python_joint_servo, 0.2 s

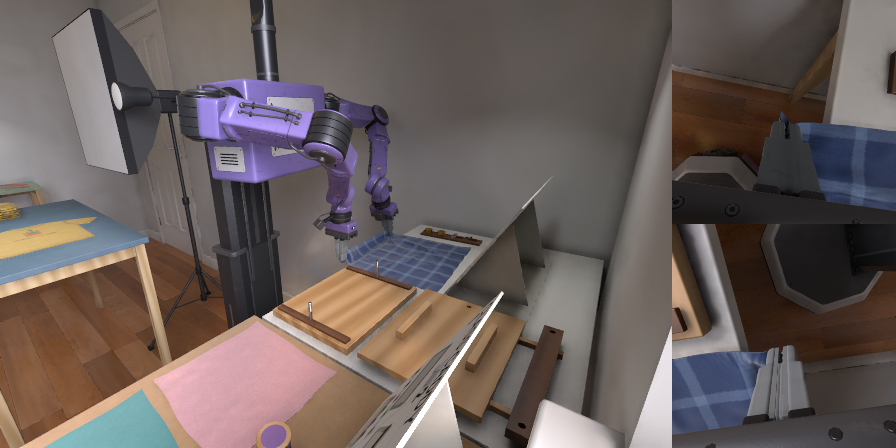R joints 83 -13 53 102 -88 -68 58, 216 92 799, 0 0 -100, -99 13 0, 2. L joints 80 81 42 132 -123 -90 2, 255 393 806, 6 43 -90, 99 -13 0, 2. Torso joints 831. Base. Camera 721 -742 1239, -50 80 -32, 85 52 -3
right.servo_j([1.443, -0.229, 0.925, 1.783, -1.533, -1.180, 1.017])
right.gripper.move(0.002)
left.servo_j([1.405, 1.419, 0.741, 2.300, -2.143, -1.571, 0.043])
left.gripper.move(0.002)
torso.move(0.831)
base.move(0.000, 0.000, 0.000)

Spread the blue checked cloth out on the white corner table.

right.servo_j([1.445, -0.228, 0.924, 1.783, -1.532, -1.180, 1.016])
right.gripper.move(0.028)
left.servo_j([1.405, 1.415, 0.741, 2.298, -2.142, -1.570, 0.044])
left.gripper.move(0.028)
